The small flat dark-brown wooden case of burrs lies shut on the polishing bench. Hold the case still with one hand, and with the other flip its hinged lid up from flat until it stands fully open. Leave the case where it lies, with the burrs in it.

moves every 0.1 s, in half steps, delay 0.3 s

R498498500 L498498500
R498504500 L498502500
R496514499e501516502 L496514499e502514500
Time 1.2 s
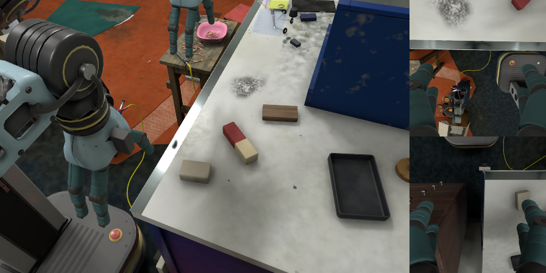C551 R460599313500600500538500593112t519434631i519566631m481566631r481434631e416553251 L486602409500600500462500407112t519566631i519434631m481434631r481566631e427565453

R496530499e500532500 L496530499e502530500
R497548497e500550500 L496548499e502548500
R499562498e500562500 L498562500e500558500
R498572500e502568500 L499572498e500564500
R498568500e502566500 L498568500e500562500
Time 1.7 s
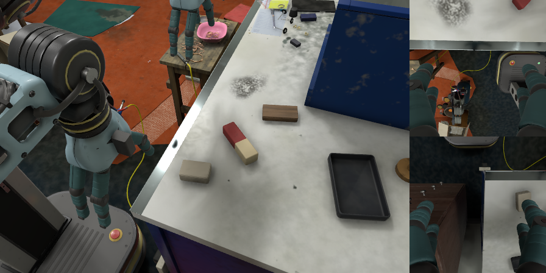C551 R460602313500600500538500593112t519434631i519566631m481566631r481434631e416555251 L486604409500600500462500407112t519566631i519434631m481434631r481566631e426567453

R498560500e502558500 L498558500e502556500
R498550500e500552500 L498548500e500550500
R496546499e500548502 L498544500e502546500
R496550499e500552502 L496548499e502552500
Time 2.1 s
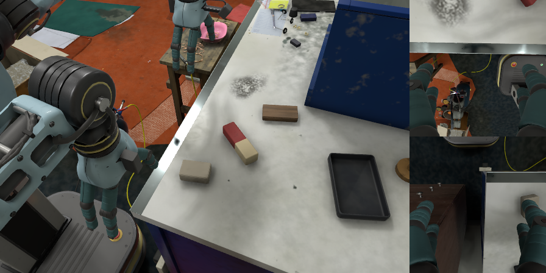C551 R460612313500600500538500593112t519434631i519566631m481566631r481434631e416565251 L486615409500600500462500407112t519566631i519434631m481434631r481566631e426576453

R498556500e500558502 L496554499e502556500
R498558500e500560502 L499556498e502560499
R498550500e501558502 L499550498e504560499
R498536500e500544502 L498536500e504546499
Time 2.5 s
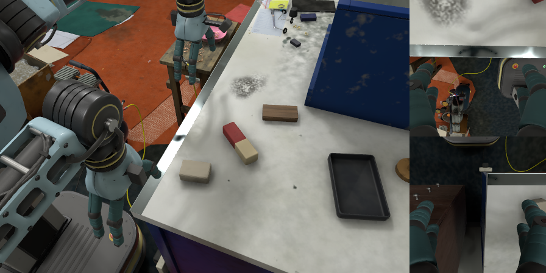C551 R460620313500600500538500593112t519434631i519566631m481566631r481434631e416573251 L486623409500600500462500407112t519566631i519434631m481434631r481566631e426584453

hold
hold
hold
hold
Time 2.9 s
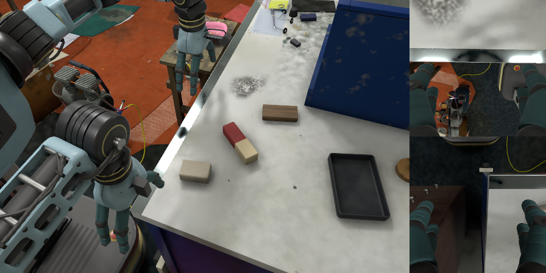C551 R460628313500600500538500593112t519434631i519566631m481566631r481434631e416582251 L486631409500600500462500407112t519566631i519434631m481434631r481566631e426594453

hold
R507494498506504491500 L508498494500498494500t500495500i500505500m500505500r500495500
R517486498515508481500 L519494488497496489500
R530476497526514470500 L532490481496494483500t500495500i500505500m500505500r500495500
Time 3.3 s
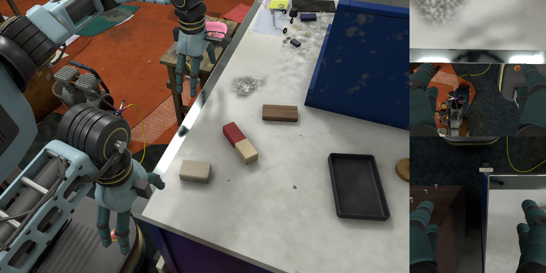C551 R460629313500600500538500593112t519434631i519566631m481566631r481434631e416583251 L486632409500600500462500407112t519566631i519434631m481434631r481566631e427595453

R542468496535518459500 L541486475493492478500t500495500i500505500m500505500r500496500
R555464495542522449500 L549484471493490471500t500499500i500501500m500501500r500499500
R563462495548526440500 L558480467492488467500t500492502i500512503m500512503r500488503
R571462495554528435500 L568478462491486461500t500499500i500502500m500502500r500498500
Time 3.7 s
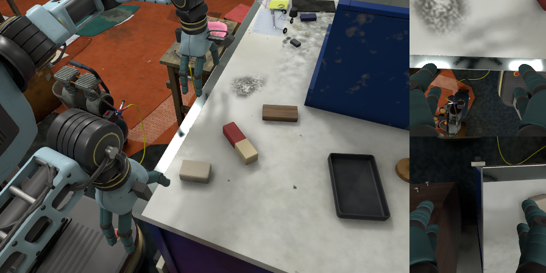C551 R463627313510599508542488590112t519434631i519566631m481566631r481434631e415583248 L490631407505600499464501407105t519560631i519439631m481439631r481561631e427595453

R575462496557530432500 L575476457491486456500t500491501i500513502m500513502r500487502
R579466497559530430500 L582476453487484453500t500484501i500525501m500525501r500475501
R581468498559530430500 L587476452488484451500t500498500i500504500m500504500r500496500
R583474498560530429500 L587480452488484451500t500508499i500490498m500490498r500510498
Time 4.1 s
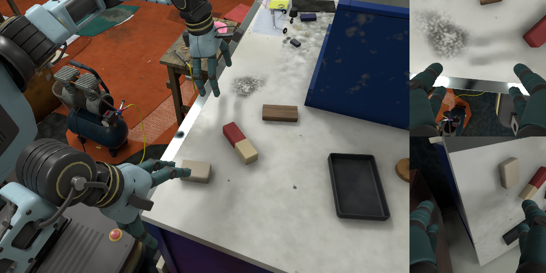C551 R474621313542586528544453576112t519434631i519566631m481566631r481434631e408588238 L500628402523597496471503404093t519555632i519446633m481446633r481555633e429593452

R584478501560530429500 L584484453487484453500t500512498i500483497m500483497r500517497
R584486503557530430500 L577492458489486456500
R581494506557528432500 L570502462490488460500
R575506507551526439500 L559510470491490469500
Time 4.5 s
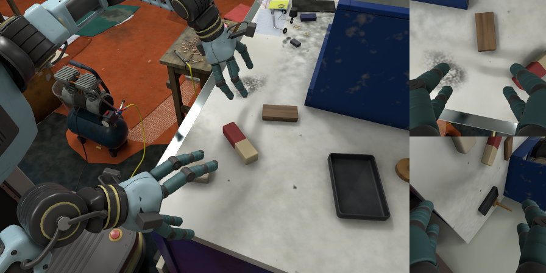C551 R489616313575553540531419549112t519434631i519566631m481566631r481434631e402598231 L514625395547588493480503402086t519553632i519451633m481451633r481549633e433590450

R566516507542522447500 L548520475493494478500e523476481
R556528506528516464500 L535524482
R546534506 L523524489
R530530504 L514518495
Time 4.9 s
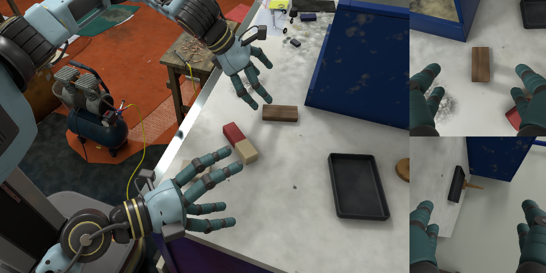C551 R503614315592512538504402520112t519434631i519566631m481566631r481434631e401620238 L526625389563577492487501401097t519557631i519443631m481443631r481557631e436587448

R516518504
L500502498
hold
hold
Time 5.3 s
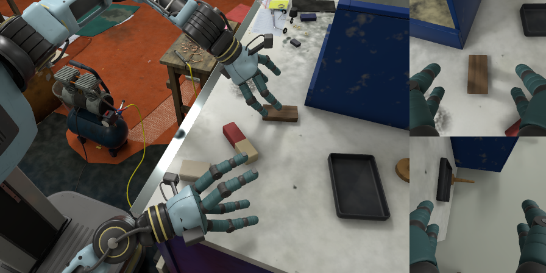C551 R510618315594498533493401511112t519434631i519566631m481566631r481434631e399634249 L530629387566574492488500401098t519557631i519443631m481443631r481557631e439584446

hold
hold
R497498497 L496496499
hold
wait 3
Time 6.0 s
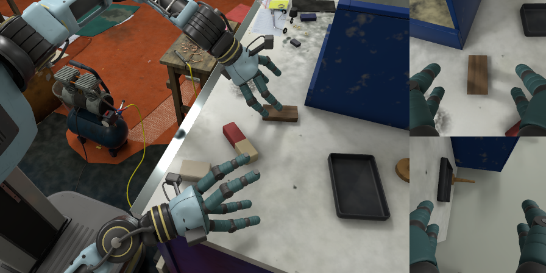C551 R511619315594497533493401511112t519434631i519566631m481566631r481434631e399635251 L530629387566574492488500401098t519557631i519443631m481443631r481557631e439584446

L502506499
L507516498
R498498500 L509528496
L511536497
L511540499e513492489
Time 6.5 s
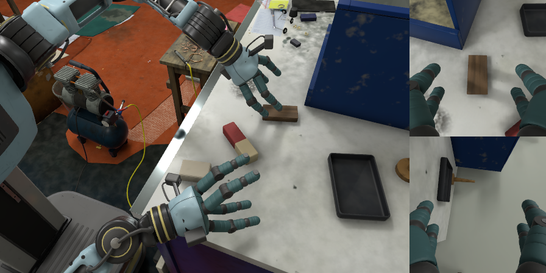C551 R510618315594497533493401511112t519434631i519566631m481566631r481434631e399635251 L530629387566574492488500401098t519557631i519443631m481443631r481557631e439584446

L509540498e514488487
L506538500e511492490
L502534499
L500528498
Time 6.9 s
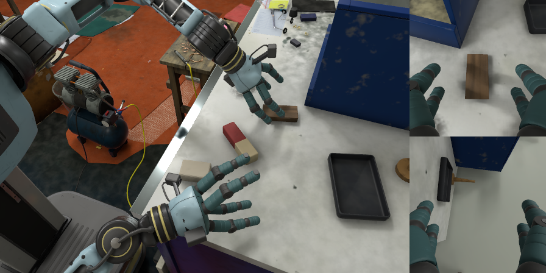C551 R511618315594497533493401511112t519434631i519566631m481566631r481434631e399635251 L532635387566574492488500401098t519557631i519443631m481443631r481557631e441583444

L500520498
L500512500
hold
hold
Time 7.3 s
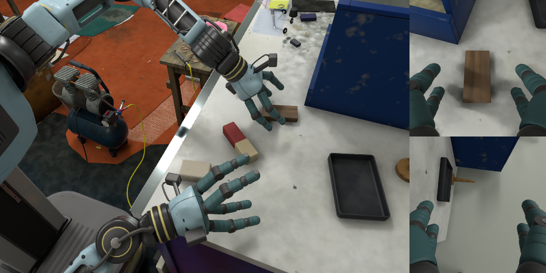C551 R511618315594497533493401511112t519434631i519566631m481566631r481434631e399635251 L533641386566574492488500401098t519557631i519443631m481443631r481557631e443582443

hold
L498502500
hold
L498502500
hold
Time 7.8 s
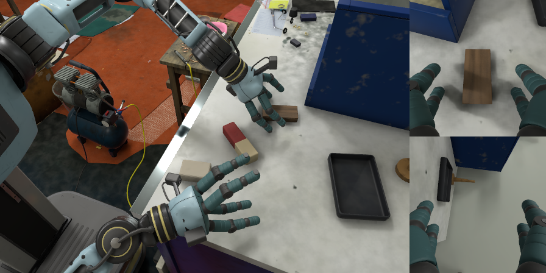C551 R511618315594497533493401511112t519434631i519566631m481566631r481434631e399635251 L533642387566574492488500401098t519557631i519443631m481443631r481557631e443582443

hold
hold
Lm500511501r500489501
Lm500515502r500485502
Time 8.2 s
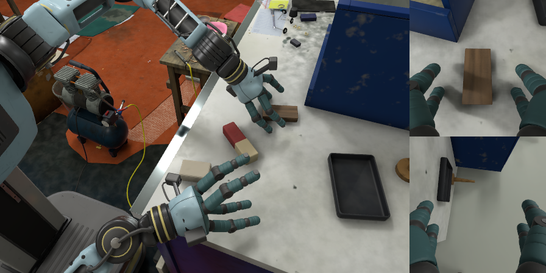C551 R511618315594497533493401511112t519434631i519566631m481566631r481434631e399635251 L534643387566574492488500401098t519557631i519443631m481443631r481557631e443582442

Lm500515502r500485502
Lm500515501r500485501
Lm500515500r500485500
Lm500515499r500485499
Lm500515499r500485499
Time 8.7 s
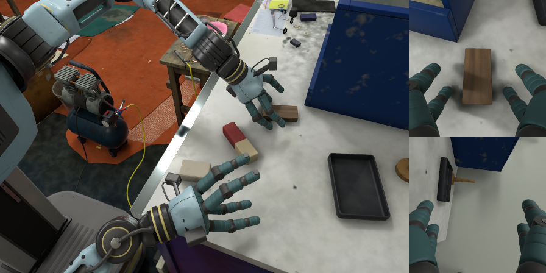C551 R511618315594497533493401511112t519434631i519566631m481566631r481434631e399635251 L534643387566574492488500401098t519557631i519443631m481456633r481544633e443582442

Lm500515498r500485498
Lm500514497r500486497
Lm500514497r500486497
Lm500514497r500486497
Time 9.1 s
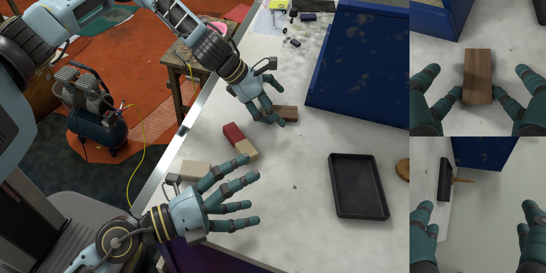C551 R511618315594497533493401511112t519434631i519566631m481566631r481434631e399635251 L533643387566574492488500401098t519557631i519443631m481472632r481528632e443582442

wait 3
R498496500e505498497 Le500506500
Re508502494 L498498500e500514500
Re511506490 Le498522501
Re513512489 Le495530503
Re515516489 Le495536503
Re518518488 Le495540503
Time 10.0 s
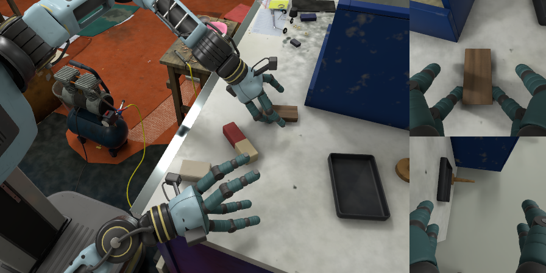C551 R511618315594497533493401511112t519434631i519566631m481566631r481434631e400635250 L533643387566574492488500401098t519557631i519443631m481473632r481527632e443583443

Re518520488 Le495544503
Re518520488 Le496546501
Re517520490 Le498546501
Re517520492 Le498542500
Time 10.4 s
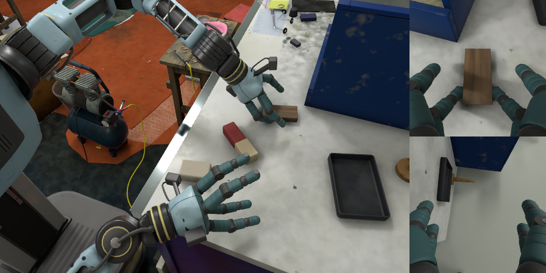C551 R511618315594497533493401511112t519434631i519566631m481566631r481434631e402637248 L533643387566574492488500401098t519557631i519443631m481473632r481527632e442589443

Re514518493 Le498538500
Re514516493 Le499534498
Re512514495 Le500528498
R496500499 L499500498
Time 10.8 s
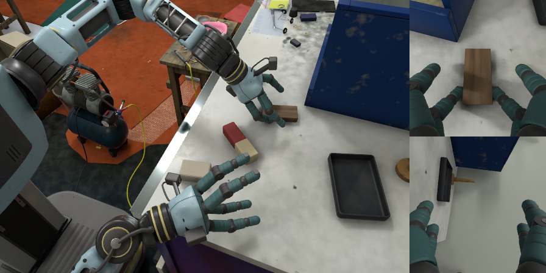C551 R511618315594497533493401511112t519434631i519566631m481566631r481434631e405640247 L533643387566574492488500401098t519557631i519443631m481473632r481527632e441596444

hold
hold
hold
L499498496500506500500
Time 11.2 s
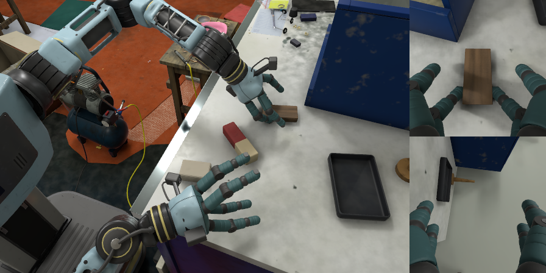C551 R511618315594497533493401511112t519434631i519566631m481566631r481434631e407642246 L533643387566574492488500401098t519557631i519443631m481473632r481527632e441601444

L498498491500512500500
L498498485500518500500
L499496481500522498500
L498496475500528498500
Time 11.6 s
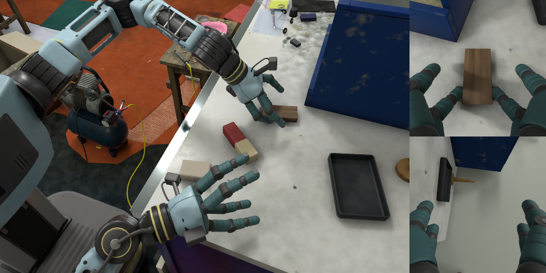C551 R510618315594497533493401511112t519434631i519566631m481566631r481434631e407643246 L533643386566574491486500401098t519557631i519443631m481473632r481526632e441601444

L499496471500534498500
L498496467500540500500
L499498463500544500500
L501498457500550500500
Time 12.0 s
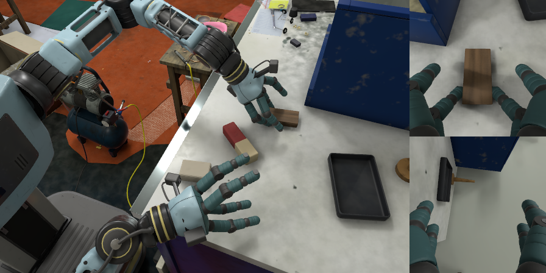C551 R510618315594497533493401511112t519434631i519566631m481566631r481434631e406643246 L533643383565574483474500403098t519557631i519443631m481473632r481526632e441601444

R498500500 L502498453498554500500
R501500502 L503498449498560500500e521500481
R502502507 L504498445500564500500e530496471
R505502514 L505498441500566500500e537486460
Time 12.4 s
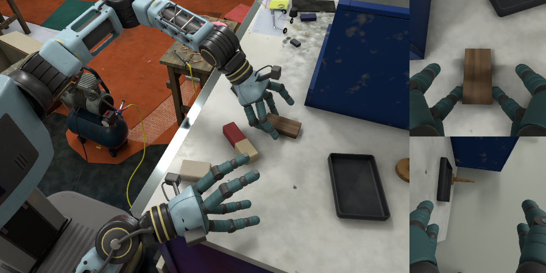C551 R510618315594497533493401511112t519434631i519566631m481566631r481434631e406643246 L534643377558575468451501413098t519557631i519443631m481473632r481526632e442601443

R508504518 L505498439500566498500e541476451
R511506523 L505498439499564498500e545480445
R513508528 L507498442499562498500e548488440
R515508531 L506498444498558500500
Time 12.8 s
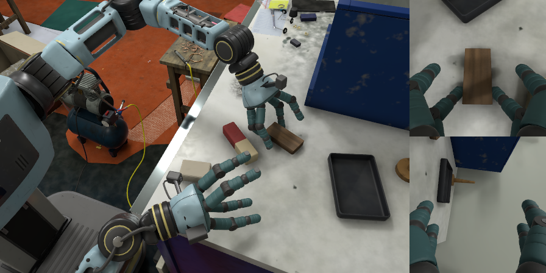C551 R511619317594497533493401511112t519434631i519566631m481566631r481434631e407643247 L534643368544575451425500434098t519557631i519443631m481473632r481526632e446600439

R515508531 L505498448498554500500
R515508531 L504498452498548500500
R513508530 L503498457499542498500
R512506528 L502498461499536498500
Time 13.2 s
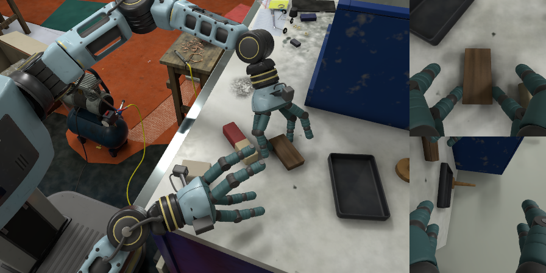C551 R514620321594497533493401511112t519434631i519566631m481566631r481434631e409644251 L535643359525575439408500462098t519557631i519443631m481473632r481526632e453597430

R510504525 L502500468500530500500
R507504520 L501500473500526500500
R505502514 L501500480500520500500
R502502509 L500500485
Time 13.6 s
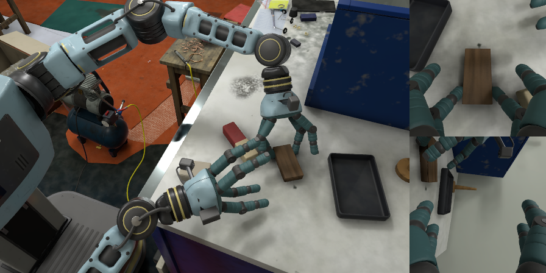C551 R516621326594497533493401511112t519434631i519566631m481566631r481434631e411644256 L536643352511574434401500484098t519557631i519443631m481473632r481526632e459598421

hold
hold
hold
hold
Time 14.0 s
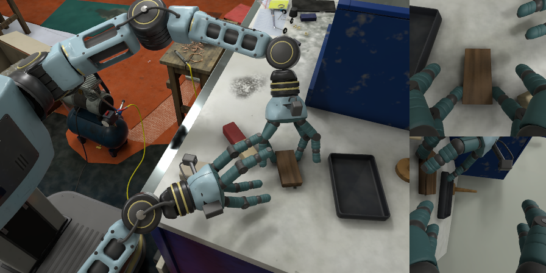C551 R517622328594497533493401511112t519434631i519566631m481566631r481434631e412645259 L536643349504574433400500495098t519557631i519443631m481473632r481526632e462598414

R507504504 L499502498m500509498r500492498
R516512508 L498504500
R525520515 L498506500
R530524518
R535526517 L498508500500502500500
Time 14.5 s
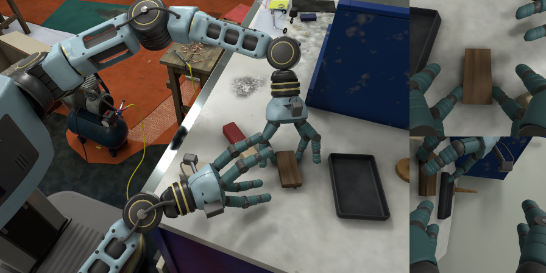C551 R518622329594497533493401511112t519434631i519566631m481566631r481434631e413645259 L536643349503574433400500495098t519557631i519443631m481473632r481527632e462598413

R537526516 Lm500505499r500495499
R534524513
R529520509
R524512504
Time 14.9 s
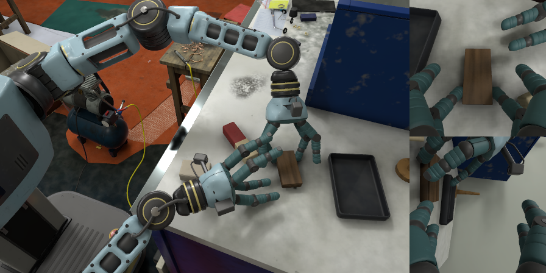C551 R523626331594497533493401511112t519434631i519566631m481566631r481434631e414645264 L536643349503574433400500495098t519557631i519443631m481473632r481527632e462597413

R518506501
R513498499 Lm500503500r500497500
R506492500
R504486499
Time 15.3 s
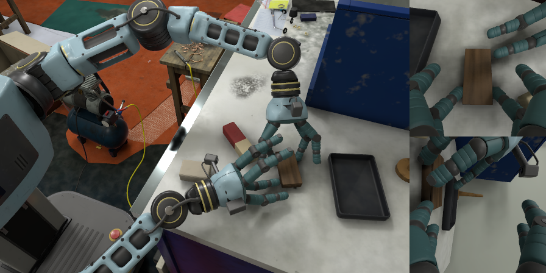C551 R528629333594497533493401511112t519434631i519566631m481566631r481434631e415645269 L536643349503574433400500496098t519557631i519443631m481473632r481527632e462597412

R502484499
R504480499
R506480500e510480501 Lm500502500r500498500
R508478500e512478503
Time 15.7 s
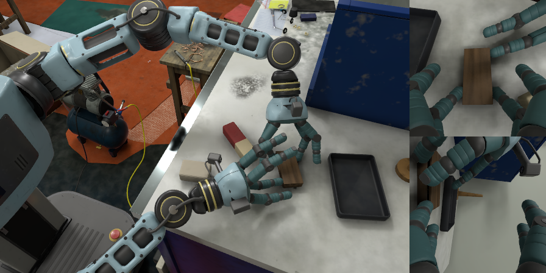C551 R529628333594497533493401511112t519434631i519566631m481566631r481434631e416644270 L536643349503574433400500496098t519557631i519443631m481473632r481527632e462597412

R512478501e511476505
R516478500e512476509
R518478501e512474511
R523480500
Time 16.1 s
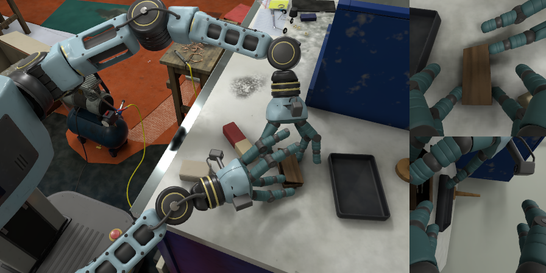C551 R530625333594497533493401511112t519434631i519566631m481566631r481434631e418641270 L536643349503574433400500496098t519557631i519443631m481473632r481527632e462597412

R525482500
R529486501
R529492501
R529494501
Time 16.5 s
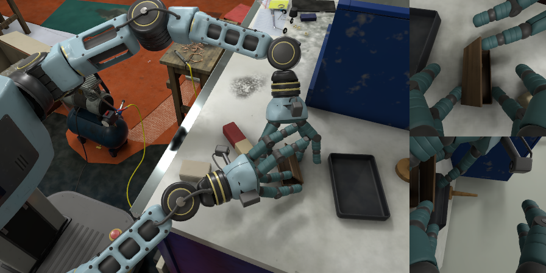C551 R534622333594497533493401511112t519434631i519566631m481566631r481434631e419637272 L536643349503574433400500496098t519557631i519443631m481473632r481527632e462598412

R527498501
R525500498
R523500500
R521502499
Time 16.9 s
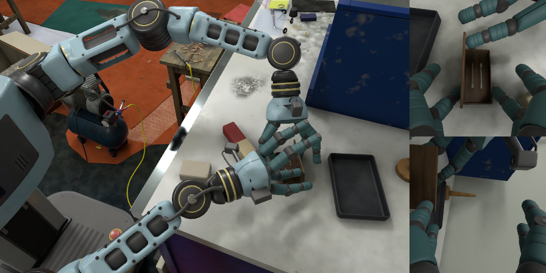C551 R538621334594497533493401511112t519434631i519566631m481566631r481434631e421633276 L536643349503574433400500496098t519557631i519443631m481473632r481527632e462597412

R516502500
R510502501
hold
R497496497
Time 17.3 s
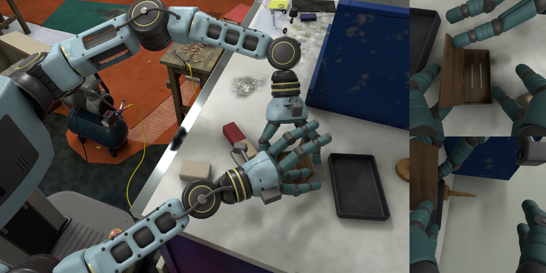C551 R542621334594497533493401511112t519434631i519566631m481566631r481434631e422630281 L536643349503574433400500496098t519557631i519443631m481472632r481527632e462597412

R489490495
R477482492
R469476490
R469476490
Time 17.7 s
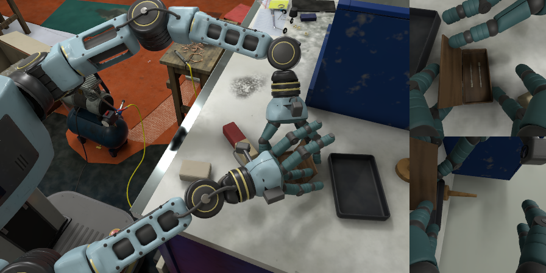C551 R543621334594497533493401511112t519434631i519566631m481566631r481434631e422628283 L536643349503574433400500496098t519557631i519443631m481472632r481527632e462597412

R473478491
R481486493
hold
hold
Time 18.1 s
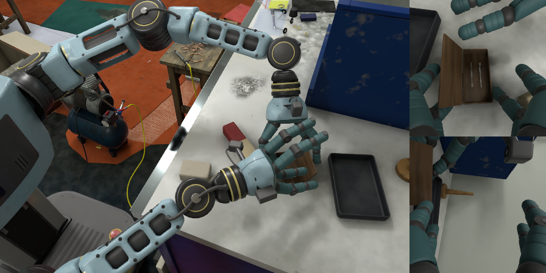C551 R539617332594497533493401511112t519434631i519566631m481566631r481434631e422630276 L536643349503574433400500496098t519557631i519443631m481472632r481527632e462597412

hold
hold
R490492498 L496504499
R481482495 L498502500500498500500
R471470491 L497502505500494500500
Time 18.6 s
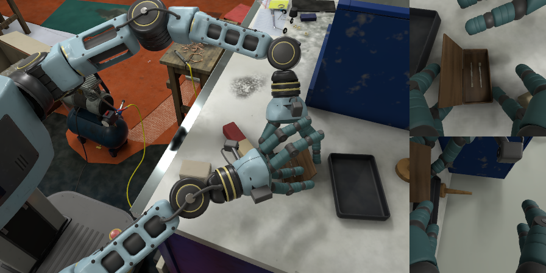C551 R538616332594497533493401511112t519434631i519566631m481566631r481434631e422630273 L536643349503574433400500496098t519557631i519443631m481472632r481527632e462597412

R464460489 L496500509500490500500m500501500r500499500
R462456488 L494500517500482500500m500502500
R464454489 L492498523500478500500r500498500
R467458492 L493496529500472500500
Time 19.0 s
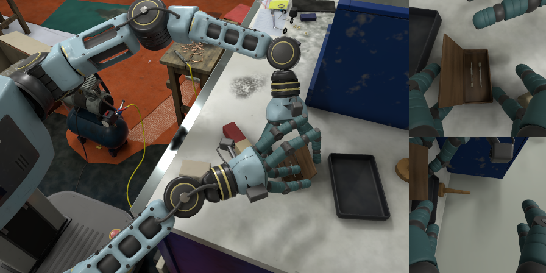C551 R535613331594497533493401511112t519434631i519566631m481566631r481434631e421630271 L536643349504574433400500494098t519557631i519443631m481472632r481527632e462597413

R473466491e498482475 L493496535500466500500
R483478494 L492496539500460500500e464478551
L491498543500456500500m500502500
R494494499 L491498545500452500500
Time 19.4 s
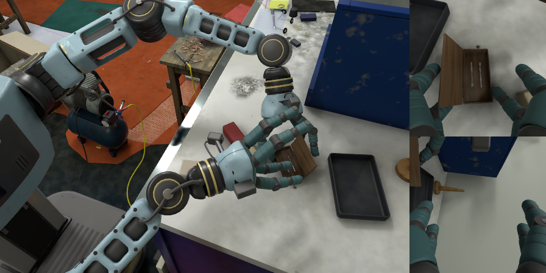C551 R530607329594497533493401511112t519434631i519566631m481566631r481434631e420629265 L536643353512574434402500482098t519557631i519443631m481472632r481528632e459596419

L490498549500448500500
L489498553500442500500
L488496557500438500500
L488498557500434500500
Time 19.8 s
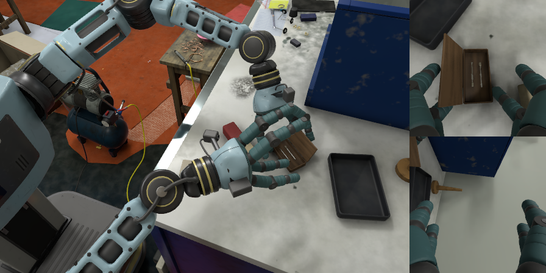C551 R528605329594497533493401511112t519434631i519566631m481566631r481434631e420627263 L535643360528574439409500459098t519557631i519443631m481472633r481528632e453592427

L490498555500434500500
L491498553500436500500
L492498554500438500500
L493498550500442500500
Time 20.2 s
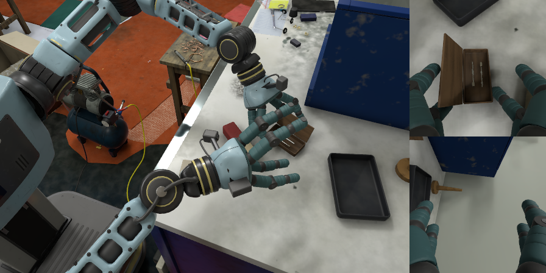C551 R528605329594497533493401511112t519434631i519566631m481566631r481434631e420627263 L534643369546574452428500431098t519557631i519443631m481472633r481528632e445587434

L494498546500446500500e480428449
L495498542500452500500e487444453
L497498536500458500500r500498500e491460463
L498500531500464500500e497474470
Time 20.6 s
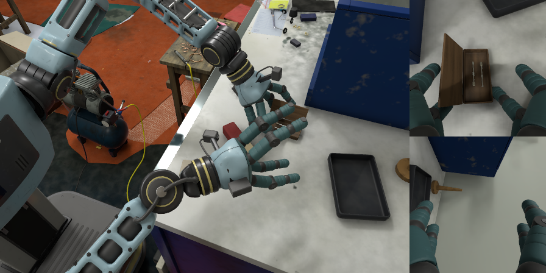C551 R528605329594497533493401511112t519434631i519566631m481566631r481434631e420627263 L534643377560574469454500411098t519557631i519443631m481472633r481528632e439576431

L498502524500468500500e501486480
L497504520500474500500m500501500e503494486
L498504516500478500500e504498493
R498498500 L497504512
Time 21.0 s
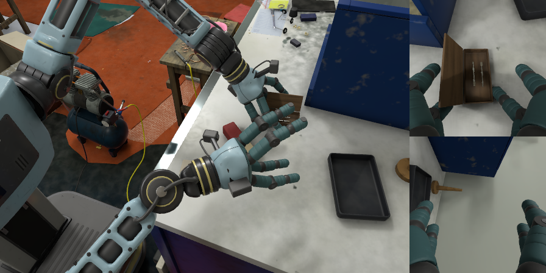C551 R528605329594497533493401511112t519434631i519566631m481566631r481434631e420627263 L534643384565574483475500403098t519557631i519443631m481472633r481528633e437568425

Lm500499500
hold
hold
hold
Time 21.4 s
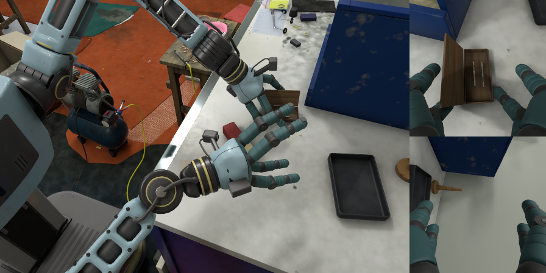C551 R528605329594497533493401511112t519434631i519566631m481566631r481434631e420627263 L534643386567574490486500401098t519557631i519443631m481473632r481529633e437567424

Lr500497500
Lm500499500r500499500
Lt500501500i500499500r500501500
Lt500504500i500496500m500496500r500503500
Lt500506500i500494500m500494500r500506500
Lt500507500i500492500m500469498r500529497
Lt500505500m500454495r500546493
Lm500452492r500547490
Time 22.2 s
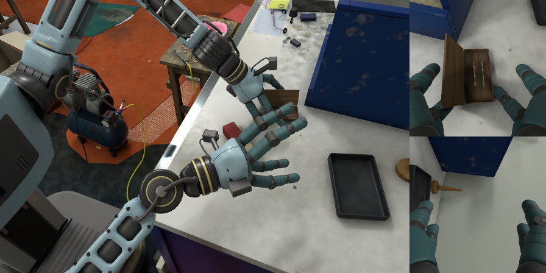C551 R528605329594497533493401511112t519434631i519566631m481566631r481434631e420627263 L534643387567574491487500401100t519559631i519442631m481473632r481531633e436567424

Lm500459487r500521496
Lm500487496r500500501
Lm500506503r500492504
Lm500515507r500493503
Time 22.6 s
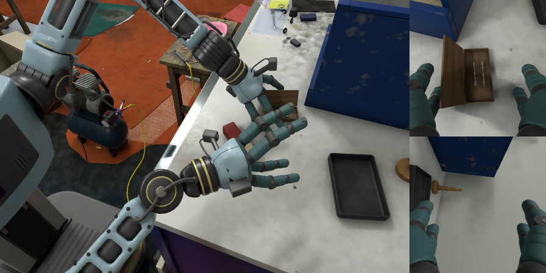C551 R528605329594497533493401511112t519434631i519566631m481566631r481434631e420627263 L534643387566574491487500401112t519566631i519434631m481436631r481568629e437567424

Lr500496502
Lm500507503
hold
L489498501
